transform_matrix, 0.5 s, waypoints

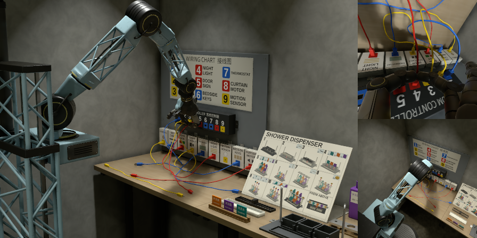R 814 4 226, 43 34 -84, -7 94 34, 0, tips 0 -13 158, 30 117 163, 0 9 159, -30 117 163. Base. Camera -884 -1632 700, 69 70 -18, 71 -70 0
matrix: -0.899 -0.073 0.432 0.814 0.085 0.938 0.336 0.004 -0.430 0.338 -0.837 0.226; gripper: 0.000; thumb: 0.000 -0.013 0.158; index: 0.030 0.117 0.163; middle: 0.000 0.009 0.159; ring: -0.030 0.117 0.163
base: 0.000 0.000 0.000

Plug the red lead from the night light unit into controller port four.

matrix: -0.897 -0.075 0.435 0.823 0.083 0.939 0.335 0.004 -0.433 0.337 -0.836 0.226; thumb: 0.000 -0.010 0.156; index: 0.030 0.116 0.164; middle: 0.000 0.003 0.157; ring: -0.030 0.118 0.163
